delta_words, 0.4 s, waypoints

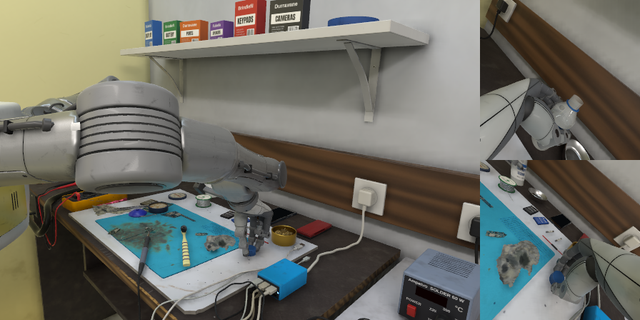R 35 376 734, 0 100 0, 55 0 84, 20, tips 16 33 133, 26 70 135, 7 70 135, -11 47 60. L -90 317 1152, 96 26 6, 6 -1 -100, 41, tips 14 -21 134, 25 -78 135, 7 -80 135, -11 -80 131. Camera 1163, 1 22 98, 100 -3 0

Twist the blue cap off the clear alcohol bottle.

R down 4 near 1 tipaway 0 close 15t503527489i497485495m500488495r500500500 L down 11 tipaway 0 close 15t498467490i498517496m499511497r500504500
